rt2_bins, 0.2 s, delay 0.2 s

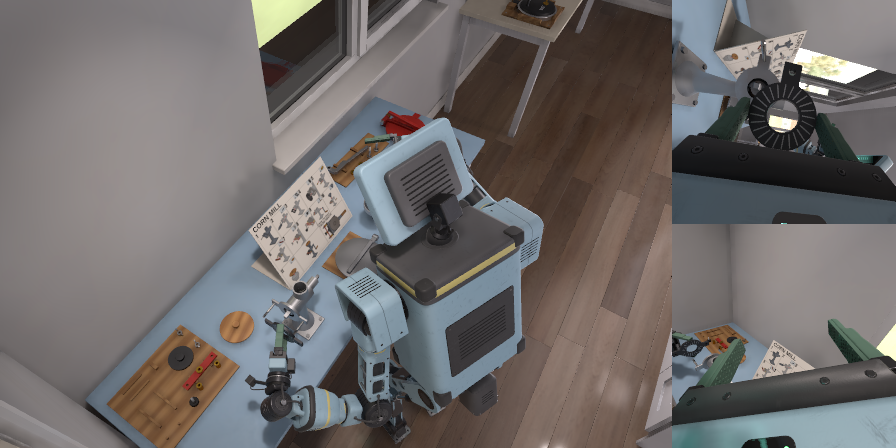R 390 21 553, 46 89 -7, 82 -39 41, 110. L 200 462 218, 84 -54 0, 0 0 100, 86. Base. Camera -404 634 1561, 52 -32 -80, -54 -84 -1

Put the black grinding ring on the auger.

0 128 128 128 128 128 128 0 141 130 114 130 129 128 80 128 128 128
